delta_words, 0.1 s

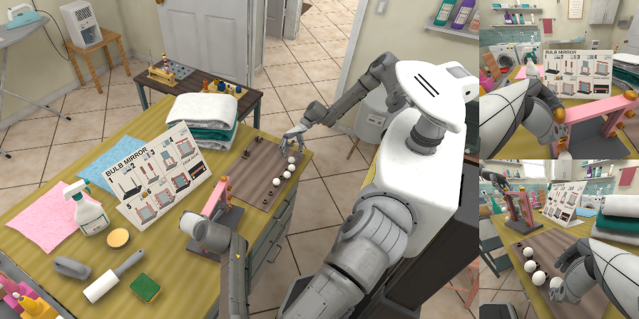R 241 1049 1032, 0 82 -58, -100 0 0, 41, tips 14 23 134, 25 80 135, 7 79 135, -11 44 71. L -135 910 583, 19 84 51, 93 0 -36, 24, tips 15 -29 133, 25 -68 135, 7 -69 135, -11 -47 60. Base. Camera 1120, 0 72 69, 100 1 0

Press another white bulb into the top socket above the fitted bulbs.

R down 17 tipaway 0 close 8t501504500i500495500m500495500r500500500 L down 1 tipaway 0 close 15t505457482i498522492m499520490r500501500 B500500500
